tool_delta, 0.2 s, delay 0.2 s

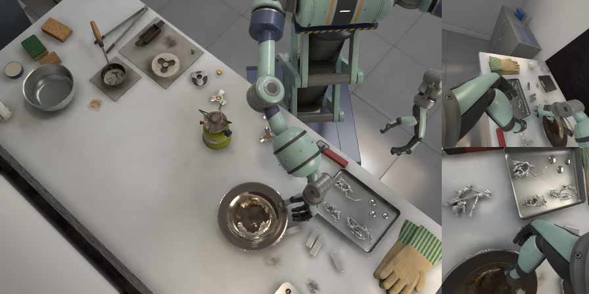R 185 1590 436, -74 67 -6, 67 73 -13, 58, tips 14 11 124, 21 83 125, 4 86 126, -12 83 122. L 479 1381 588, -85 45 -26, -47 -44 76, 57, tips 15 -11 124, 21 -82 125, 4 -83 125, -13 -83 122. Camera 2404, -2 92 38, 100 3 0

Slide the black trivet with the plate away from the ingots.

R501497515500498498501t500499500i500500500m500500500r500500500 Lt500501500i500499500m500501500r500500500
